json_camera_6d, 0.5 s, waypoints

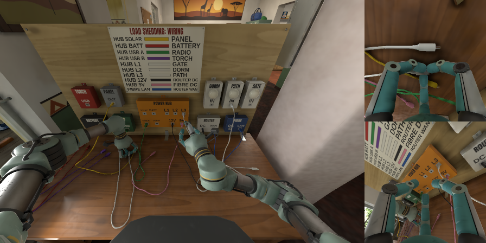R 22 29 555, -31 -56 77, 17 77 62, 32, tips 0 -24 147, 21 12 146, -21 12 147. L -333 201 754, 1 80 59, -75 -39 54, 9, tips 0 12 131, 9 -1 131, -12 -11 131. Base. Head 0 36. Camera 609, 0 -81 -59
{"right": {"position": [0.022, 0.029, 0.555], "rotation": [0.937, -0.318, 0.143, 0.165, 0.765, 0.622], "gripper": 0.032, "thumb": [0.000, -0.024, 0.147], "index": [0.021, 0.012, 0.146], "middle": [-0.021, 0.012, 0.147]}, "left": {"position": [-0.333, 0.201, 0.754], "rotation": [-0.666, 0.451, -0.594, -0.746, -0.387, 0.542], "gripper": 0.009, "thumb": [0.000, 0.012, 0.131], "index": [0.009, -0.001, 0.131], "middle": [-0.012, -0.011, 0.131]}, "base": [0.000, 0.000, 0.000], "head": [0.001, 0.628]}

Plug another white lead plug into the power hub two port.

{"right": {"position": [0.022, 0.029, 0.556], "rotation": [0.941, -0.311, 0.131, 0.166, 0.766, 0.621], "gripper": 0.032, "thumb": [0.000, -0.025, 0.147], "index": [0.021, 0.012, 0.146], "middle": [-0.021, 0.012, 0.146]}, "left": {"position": [-0.334, 0.205, 0.756], "rotation": [-0.674, 0.437, -0.596, -0.739, -0.397, 0.544], "gripper": 0.000, "thumb": [0.000, 0.007, 0.128], "index": [0.000, -0.001, 0.126], "middle": [-0.005, -0.003, 0.126]}, "base": [0.000, 0.000, 0.000], "head": [0.002, 0.628]}
